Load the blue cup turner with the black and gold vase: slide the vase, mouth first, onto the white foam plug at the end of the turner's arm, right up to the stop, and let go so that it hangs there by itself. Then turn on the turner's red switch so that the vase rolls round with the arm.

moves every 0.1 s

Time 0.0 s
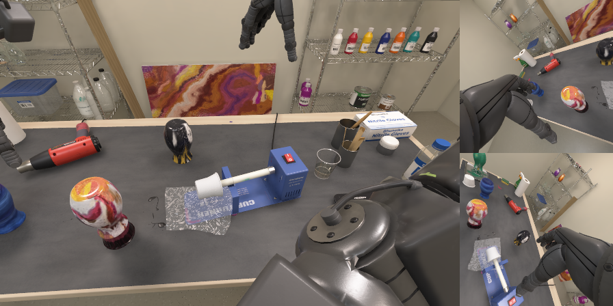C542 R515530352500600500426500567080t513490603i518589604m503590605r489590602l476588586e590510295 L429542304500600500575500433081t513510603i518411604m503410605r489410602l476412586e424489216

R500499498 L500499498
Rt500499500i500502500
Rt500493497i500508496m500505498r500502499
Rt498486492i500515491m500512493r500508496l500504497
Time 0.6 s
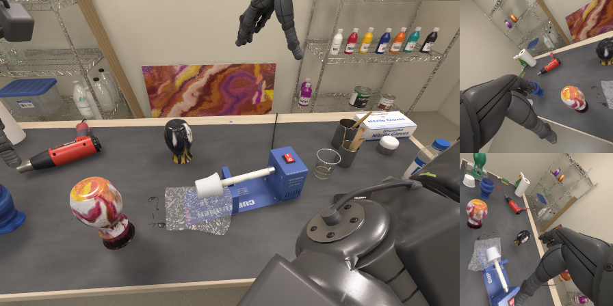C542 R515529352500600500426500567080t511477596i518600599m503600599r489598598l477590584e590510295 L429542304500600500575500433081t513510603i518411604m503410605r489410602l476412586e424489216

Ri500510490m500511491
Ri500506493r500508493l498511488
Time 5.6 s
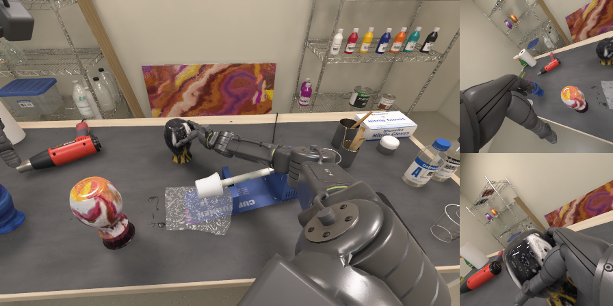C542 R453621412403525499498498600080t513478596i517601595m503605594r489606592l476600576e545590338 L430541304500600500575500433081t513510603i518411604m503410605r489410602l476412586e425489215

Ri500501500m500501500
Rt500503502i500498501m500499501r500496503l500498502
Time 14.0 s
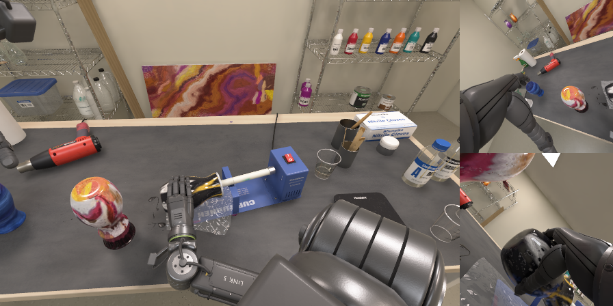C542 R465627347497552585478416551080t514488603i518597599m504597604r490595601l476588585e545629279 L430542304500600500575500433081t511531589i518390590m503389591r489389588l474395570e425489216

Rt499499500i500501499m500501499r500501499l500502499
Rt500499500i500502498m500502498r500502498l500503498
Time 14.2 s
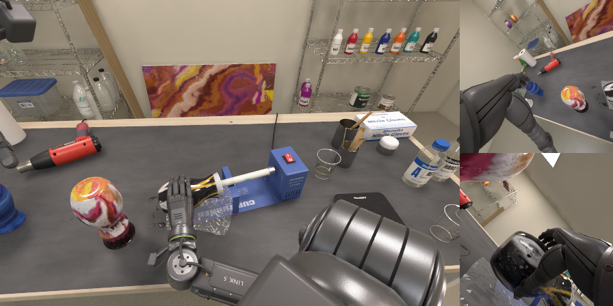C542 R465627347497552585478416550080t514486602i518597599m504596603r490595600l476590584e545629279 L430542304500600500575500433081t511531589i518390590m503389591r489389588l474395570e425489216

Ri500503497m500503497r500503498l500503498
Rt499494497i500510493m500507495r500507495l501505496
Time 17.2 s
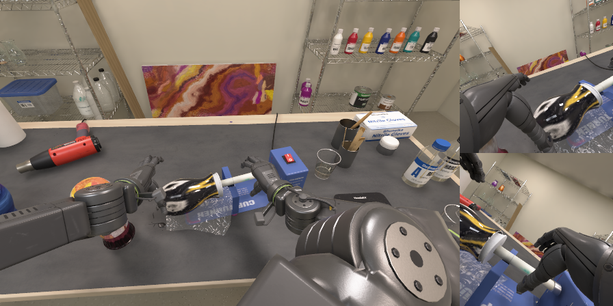C542 R512617356466577554474437573066t513494605i518573606m503573605r490573602l477578590e601581285 L459608341533589533525526406081t511531589i518390590m503389591r489389587l474395570e407547249

Rt500510501i500490500m500489500r500490500l500490502e495509509 L505511505
R498500500t500511500i500497500m500495500r500495500
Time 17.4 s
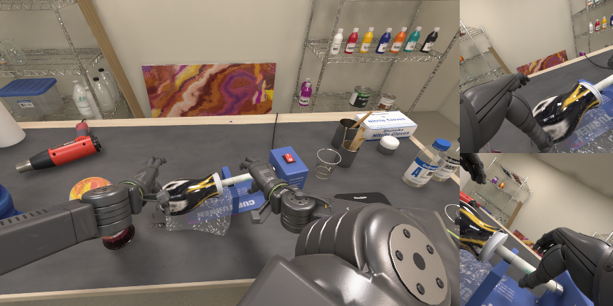C542 R511618357468578554474438574053t513501605i518567606m503567605r490567602l477570592e600582287 L460610342533588533524526407081t511531589i518390590m503389591r489389587l474395570e408551250

Rt500510500i500496500m500496500r500497500l500495500
Rt500509500
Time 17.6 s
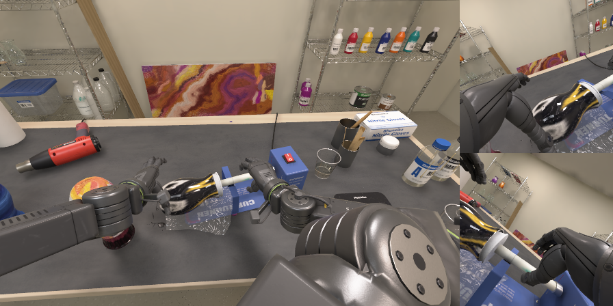C542 R511617357468578554474438574045t513507605i518566606m503565605r490566602l477567592e600583288 L460610342533588533525526407081t511531589i518390590m503389591r489389587l474395570e408551250

Rt500505500i500499500m500499500 L500500499
Rt501511499i500492499m500496499
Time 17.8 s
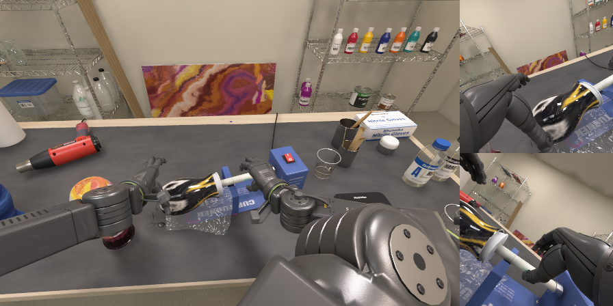C542 R511617357468578554474438574041t513511605i518565606m503564605r490565602l477566592e600583288 L460610342533588533525526407081t511531589i518390590m503389591r489389587l474395570e408551250

Rt500500499i500499500m500499500
R499500499t500502500
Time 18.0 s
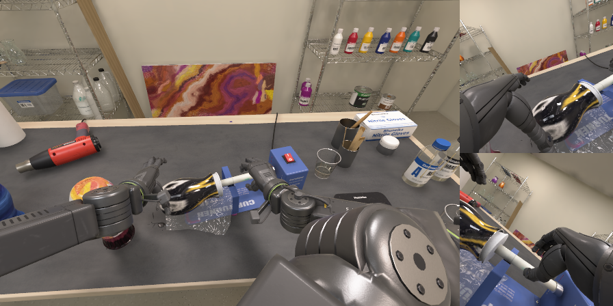C542 R511617357468578554474438574036t513514604i518562606m503563605r490565602l477566592e600583288 L460610342533588533525526407081t511531589i518390590m503389591r489389587l474395570e408551250

Rm500502500
Rm500501500
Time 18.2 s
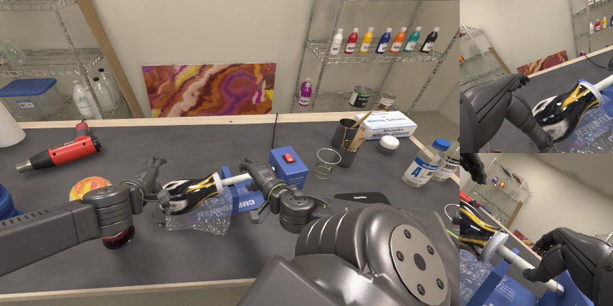C542 R511618357468578554474438574037t513514605i518563606m503564605r490565602l477566592e599583288 L460610342533588533525526407081t511531589i518390590m503389591r489389587l474395570e408551250

hold
hold
R499503501e498505499 L501504501501501498500
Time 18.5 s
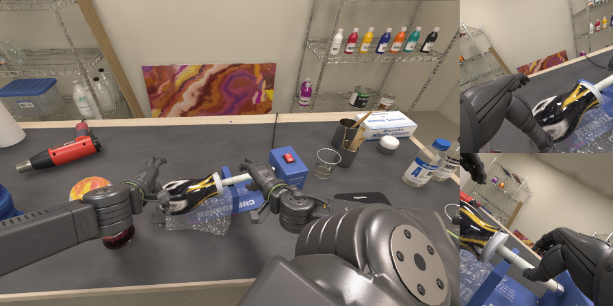C542 R511618357468578554474438574037t513514605i518564606m503564605r490565602l477566592e599583288 L460610342533588534525526407081t511531589i518390590m503389591r489389587l474395570e408551250

R497508504e495511499 L502510503502502496500e499522498
R495513507e491518498 L503518505502502495500e499534498
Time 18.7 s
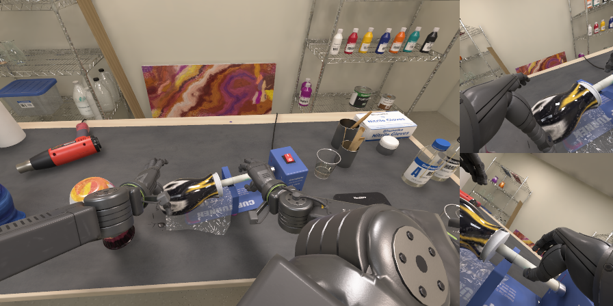C542 R510620358468578554474438574037t513514605i518564606m503564605r490565602l477566592e598585288 L461612343536587534524527407081t511531589i518390590m503389591r489389587l474395570e407554250

R493516510e490520502 L503523507502502495500e502541498
R491518511e489519506 L504526508502501496500e507542499
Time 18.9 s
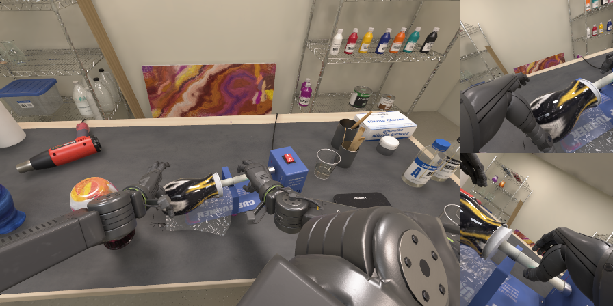C542 R509623360468578554474438574037t513514605i518564606m503564605r490565602l477566592e597588288 L461616345539586534524527407081t511531589i518390590m503389591r489389587l474395570e408561249

R491519512499499500500e488516509 L505528509502501497500t502497502i500503502m500503502r500503503l501503503e510541500
R492519512e489514509 L505526508t501495504i500502502m500502501r500505504l501504504e512538500
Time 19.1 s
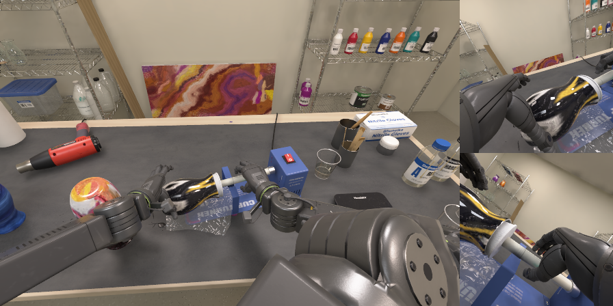C542 R507627363468578554474438574037t513514605i518564606m503564605r490565602l477566592e595592289 L462621347540585535524527407081t512530590i518391591m503391592r489390589l475397572e409568249

R493517511e490512508 L505523507t501485509i500508505m500505502l501503503e512533500
R494513508e492510507 L504518505500500499500t500498502i500503503m500503503e511526500
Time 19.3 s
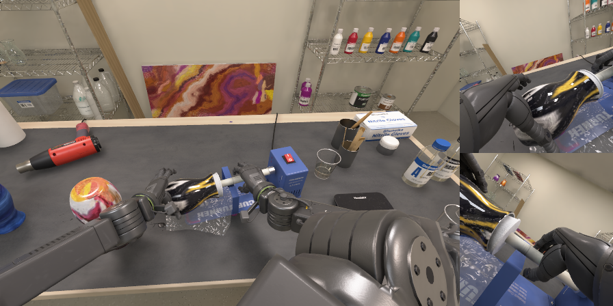C542 R506630365468578553474439575037t513514605i518564606m503564605r490565602l477566592e593594290 L463626348541584535523527407081t512523595i518395593m503393593r489393591l475398574e411574249

R496509506e493508505 L503514503t500491505i500506503m500504502r500501501e510520500
R498505503e496504503 L502508501t500506496i500499500m500500501l500499499e506512500
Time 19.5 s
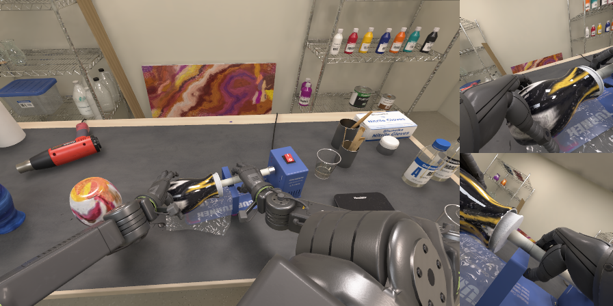C542 R505631366468578553474439575037t513514605i518564606m503564605r490565602l477566592e592596291 L464628349541584535523527407081t512521596i518397595m503395594r489394592l475398574e413578249

Re498502502 Lt500497502i500504503m500502501l500500501e503506500
Lt501481508i500512506m500507503
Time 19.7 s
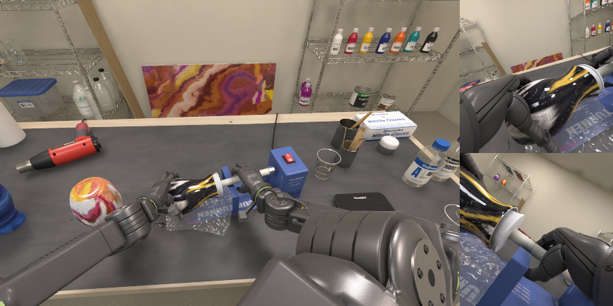C542 R505632366468578553474439575037t513514605i518564606m503564605r490565602l477566592e591596292 L464629349541584535524527407081t512522596i518398596m503395595r489394592l475398573e414579249

Lt502473510i499516506m500509503r500506505l501506506
Lt502470508i499516505m500509503r500507505l501506506
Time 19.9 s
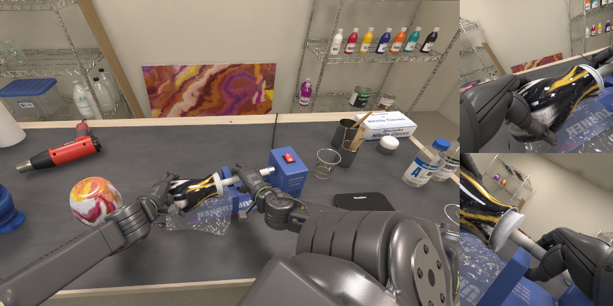C542 R505632366468578553474439575037t513514605i518564606m503564605r490565602l477566592e591596292 L464628349541584535524527407081t513511601i518403598m503401597r489397594l476401577e413579249

L500500500i499516504
Lt501477504i499519505m500508503r500505503l501504503
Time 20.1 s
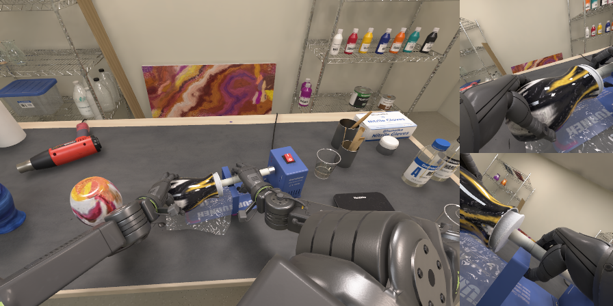C542 R505632366468578553474439575037t513514605i518564606m503564605r490565602l477566592e591596292 L464628349541584535524527407081t513508602i518403598m503401597r489400597l476404579e413579249

Lt501477504i499521506m500509504l500503503
Lt501475503i499522506m500510504r500504502l500503502
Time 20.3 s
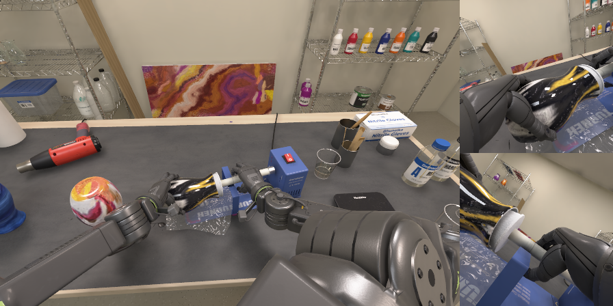C542 R505632366468578553474439575037t513514605i518564606m503564605r490565602l477566592e591596292 L464628349541584535524527407081t514509603i517404599m503403599r489403598l476406581e414579249

Lt501471502i499523506m500510503r500504502l500503502
Lt500467502i500524506m501510503r500504502l500503502
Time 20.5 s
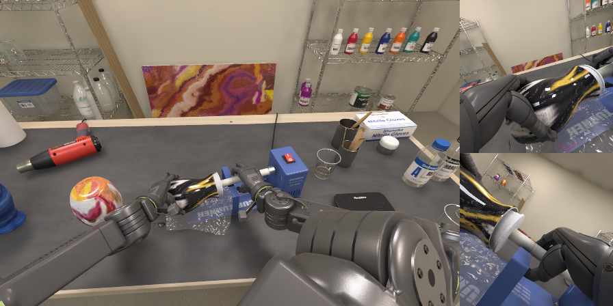C542 R505632366468578553474439575037t513514605i518564606m503564605r490565602l477566592e591596292 L464628349541584535524527407081t514509602i517405600m503404600r489404599l476408583e414579249

Lt499465501i500525506m501511503r500506502l500502502
Lt498462501i500526506r501506502l500502502
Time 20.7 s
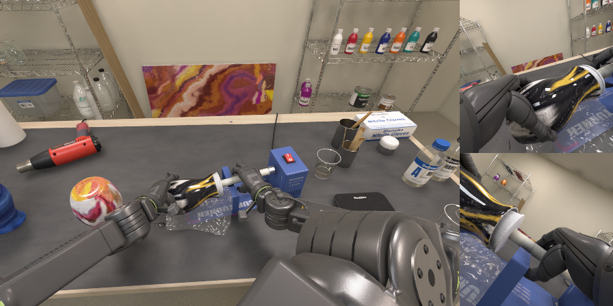C542 R505632366468578553474439575037t513514605i518564606m503564605r490565602l477566592e591596292 L464628349541584535524527407081t514509603i517406600m503405600r489405599l476409584e414579249

R499499499 L502499499500500501500t498461500i500528505m501512503r501506502l500502502
R498499498 L503497499499499503500t498459499i500529505m501513503
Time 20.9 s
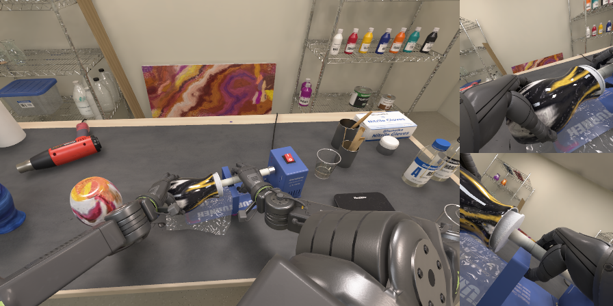C542 R505632366468578553474439575037t513514605i518564606m503564605r490565602l477566592e591596292 L464628349541584535524527407081t514509603i518406601m503405601r489405599l476411585e414579249

R497499498 L505495499498499505500t498458499e504498504
R497499498 L508493499497498507500t499456499i500530505r501506502e506497506
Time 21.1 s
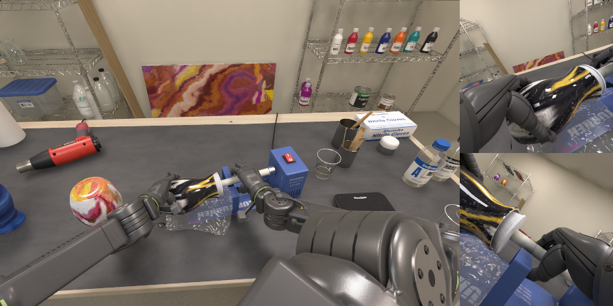C542 R504632366468579553474439575037t513514605i518564606m503564605r490565602l477566592e591596292 L464627349537586534525527407081t512510602i518406601m503405601r489405599l476411585e414579249

R497499497 L509491499497498507500t500455498r501507502e507497507
R496499497 L508490498498498507500t500453498i500530505e506497506
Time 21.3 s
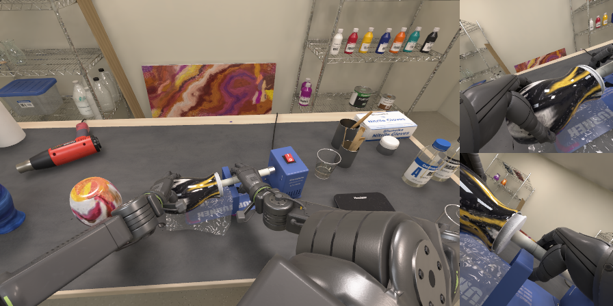C542 R504632366468578553474439575037t513514605i517563606m503564605r490565602l477566592e591596292 L465626349533588533525526407081t511510603i517406601m503405601r489405599l476411585e415579250

R496499497i501501499 L508492499498499505500t502452497i500531504m501514502e506500504
R496499497 L508495500e507504503
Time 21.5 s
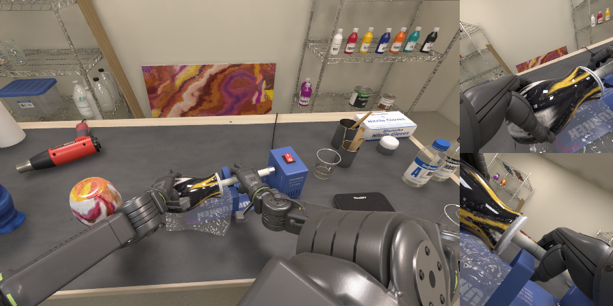C542 R503632366468578553474439575037t513514605i516563605m503564605r490565602l477566592e590597292 L465625349530590533526525407081t510509603i517406601m503405601r489405599l476411585e415579251

R495499497 L508498500t503450496i500532504r501509503e507506503
R495499497 L509499500e507507502
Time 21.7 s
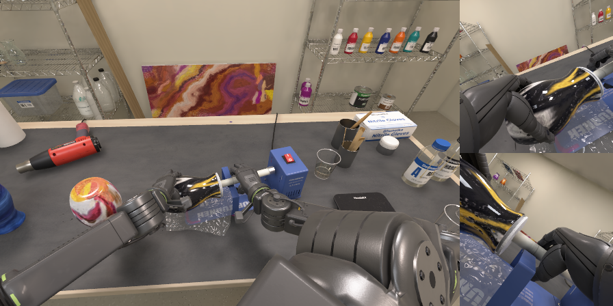C542 R503632366469579553474439575037t513514605i515564604m503564605r490565602l477566592e590597292 L466625349529590532526525407081t509509603i517407601m502405601r489405599l476411585e416580251

R494499496 L510499501t505449496m501514502e508508502
R494499496501499500500i503501501 L511498501e509510502
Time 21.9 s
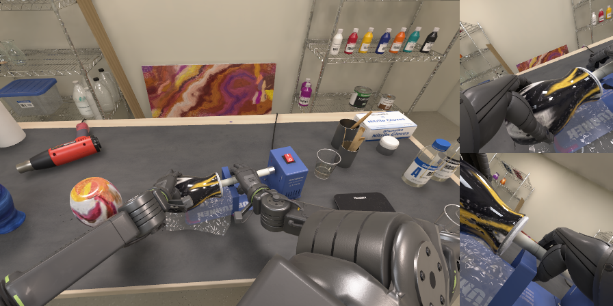C542 R503632366469578554475439575037t513514605i514564604m503564605r490565602l477566592e590598292 L466625349529590532526525407081t508509603i516407601m502405601r488405599l476411585e417581251

R493498496i504501501 L512499502
R493498496i505501501 L513499502t507447495i501531505m502516503
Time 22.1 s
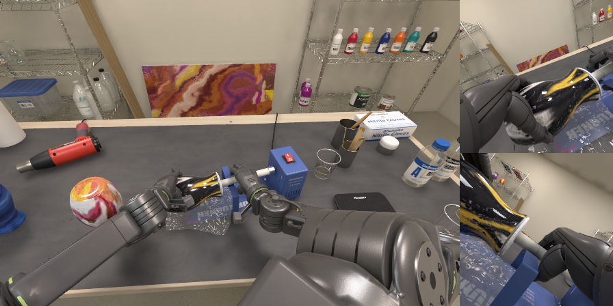C542 R503632366469578554476438575037t513514605i513565605m503564605r490565602l477566592e589598292 L467625350529590533527525407081t507510603i514406601m501405601r488405599l476411585e418583251

R493498496i506501501 L514499502
R492498496i507500501 L513501502l500503502
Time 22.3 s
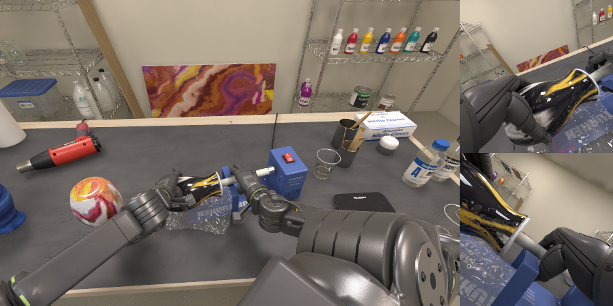C542 R503632366469578554476439575038t513514605i513565605m503564605r490565602l477566592e589599292 L467624350529590533527525407081t505509602i513406601m501405601r488404599l476411585e418583252

Ri508499500 L512501501
Ri509499500
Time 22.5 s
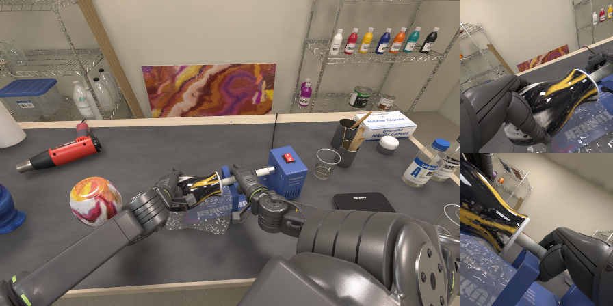C542 R502632366470578554476439575038t513514605i513566605m503565605r490565602l477566592e589599292 L467624350528590533527525407081t504509602i512406601m501405601r488404599l475411585e419583252

Ri510498500
hold
Ri511497500
hold
Ri511496500 Lt504473503i502515505m501508502r501504502l501501501
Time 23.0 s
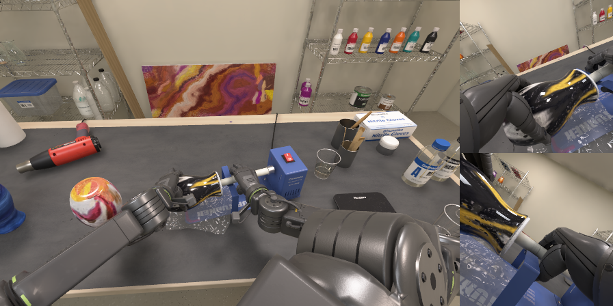C542 R502632366470578554477439575038t513514605i513566605m503565605r490565602l477566592e589599292 L467624350528590533527525407081t504509602i512406601m501405601r488404599l475411585e419583251

R493498496i512496500 Lt499500500i500500501m500500501r500500501l501500500
R495498496i512495500 L509502500t501501500i500499499m500499499r500499499l500499499
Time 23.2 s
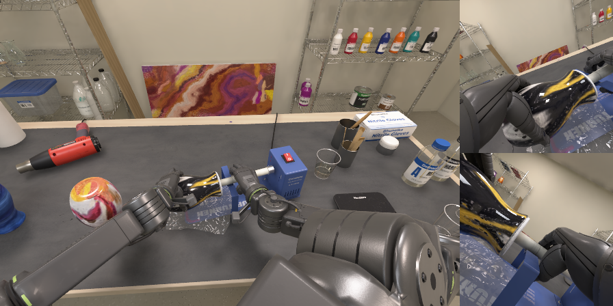C542 R502632366469578554477439575038t513514605i514566605m503565605r490565602l477566592e588599292 L468624350529590533526526407081t501510601i512404601m500404601r488404600l474410584e419583252

R497498497 L505502499500502500500t503501501i500499499m500499499r500499498l501498499
R499498497i510494500 L500502498t502499501i500499498m500498498r500497498l501498499
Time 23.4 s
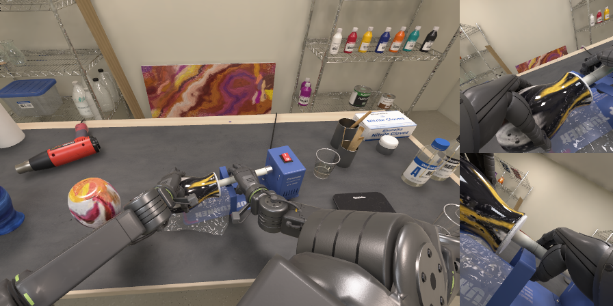C542 R502632365469578554476438575038t513514605i519565605m503564605r490565602l477566592e588599292 L469624350529590533526526407081t503515600i512404601m500404601r488404599l473408583e418583251

R502498498 L499502497t501498501i500497497m500497498r500496498
R504496497t500495500i507501500m500505500r500505500l500506500 L496498496t504504499i502490492m501491494r501492495l501494495
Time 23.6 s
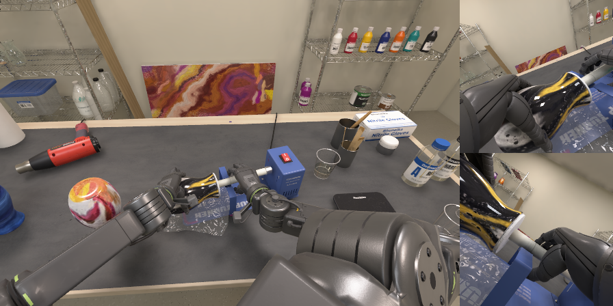C542 R503632366469578554476438575037t513514605i523563606m503564605r490565602l477566592e589598292 L469624350529590532525526407081t503516600i512404601m500402600r488401598l474407582e418583251

R505492495t500489500i507509500m500511500r500511500l501508500 L495490494t508511494i504484485m502488492r501492493l501490491
R506487492t500484499i506518499m500516500r500515500l501511498e510486500 L493479491t506518486i505487487m502490493r501490491l500489489
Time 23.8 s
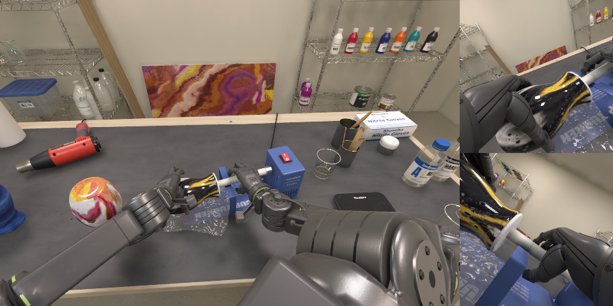C542 R504631365468578554475438575044t513510605i526564606m503569605r490570602l477572592e590597291 L468624349529590532525525407081t507520599i514396595m501395595r489396594l475402578e418582251

R508481490t500482499i505526498m500517500r500514500l500512496 L492469488t503513489i503493494m502495496l500494493
R514476496500500499500t500482497i497523496m500518498r500515499l499515493 L490461485t503506493i502499500m501498498l499496495
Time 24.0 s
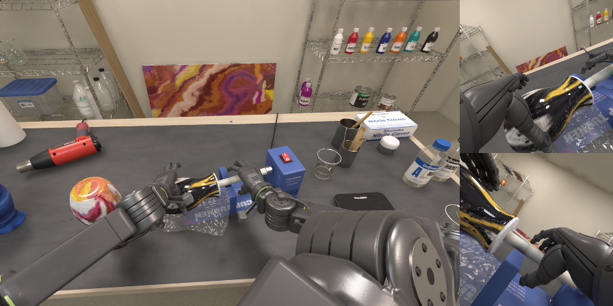C542 R505628364468578554474438574069t513499605i530580605m503580606r490580602l477578590e593594291 L467619348529590532525526407081t511529591i517389587m502390592r489390589l475397573e415580250

R521472508499502499500t500484495i491516495m500516496r500517496l499515492 L489455484t502502497i501501502m501499499
R526470522498503499500t500509500i488489501m500490500r500491500l500497502e511477502 L491457485t502501499
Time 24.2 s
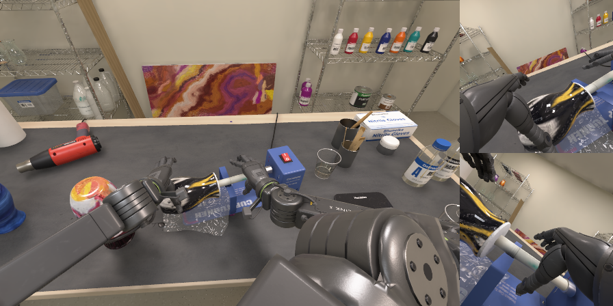C542 R509623365469579553474439575080t513488602i525592603m503591604r490590601l476589585e595589291 L465611345529590533525526407081t512531589i518389589m503390591r489389588l475396572e411575249

R529471533497505498500t500511502i492486502m500490501l500492504e507484503 L495464488
R533472539497506496500t500509503i496488502m500492502r500492501l501491505e504488504 L498473491
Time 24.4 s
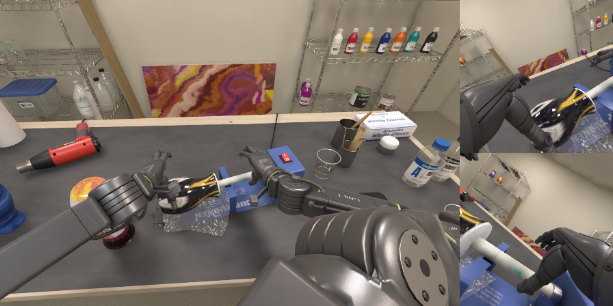C542 R514619370471580552476441577073t513496604i519581605m503582605r490580602l476583588e597586292 L464604343529590533525526407081t513531589i518390589m503389591r489389587l474396571e409572248

R537473540496506494500t500501501i499495500m500495501r500496500l500493503e504488506 L501480494
R540471535494507493500i500495500m500494500r500495500l500496502e505486505 L503484496
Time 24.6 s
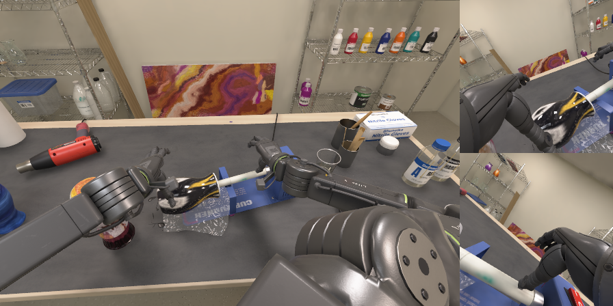C542 R520614377475582551476444579069t513497605i518578606m503581605r490579602l477580590e598584293 L464601342529590532525526407081t513531589i518390589m503389591r489389587l474396571e408569247

R543469528493507492500t500501500i500496500m500495500r500495500e505486502 L505487497
R542469518493507492500t500504500i500497500m500495500r500497500l500497501e505489498 L505489497
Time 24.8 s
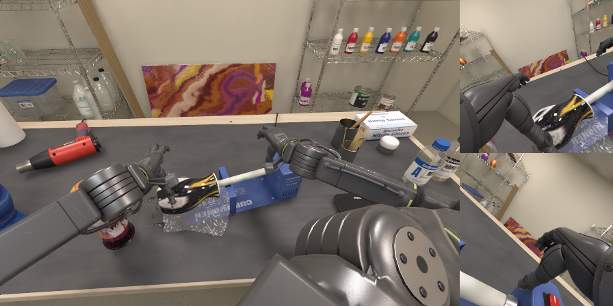C542 R528609383481585548477448583065t513497605i518574605m503576605r490574602l476577591e599581293 L465598342529590532525525407081t513531589i518390589m503389591r489389587l474396571e407568248

R541474509492506491500e504494494 L505491498
R534484501493505492500t500504500e502503491 L505494498
